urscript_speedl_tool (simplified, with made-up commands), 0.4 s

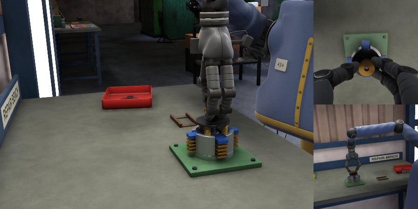R 116 229 779, -1 100 0, 14 0 -99, 24, tips 0 -24 175, 15 20 177, -15 23 177. Base. Camera 347, -1 27 96, 100 4 0

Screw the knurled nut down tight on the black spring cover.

speedl(in_tool([0.000, -0.001, 0.000, 0.00, -0.02, 0.83]), a=5)
rq_move(242)
set_thumb([0.000, 0.000, 0.000])
set_index([0.000, 0.000, 0.000])
set_middle([0.000, 0.000, 0.000])
set_base([0.000, 0.000, 0.000])
